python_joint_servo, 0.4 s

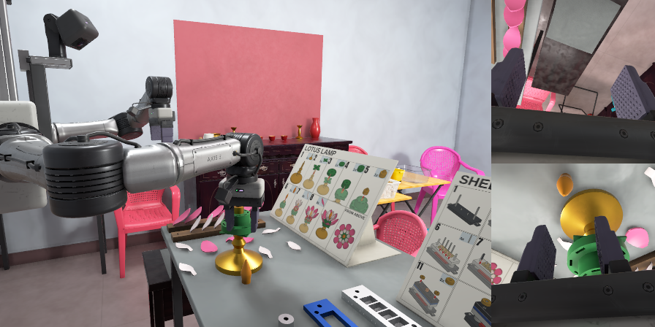R joints 92 81 -91 100 91 -91 -26, 447 -522 917, 0 0 -100, -71 71 0, 44. L joints 92 10 -64 98 96 -115 89, 448 -18 1077, 0 0 -100, 0 100 0, 94. Torso joints 224. Base. Camera 66 -1083 1178, 56 81 -17, 82 -57 0
right.servo_j([1.607, 1.415, -1.588, 1.750, 1.580, -1.587, -0.451])
right.gripper.move(0.044)
left.servo_j([1.604, 0.181, -1.123, 1.706, 1.672, -2.015, 1.556])
left.gripper.move(0.094)
torso.move(0.224)
base.move(0.000, 0.000, 0.000)

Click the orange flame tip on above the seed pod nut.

right.servo_j([1.517, 1.432, -1.615, 1.704, 1.547, -1.480, -0.911])
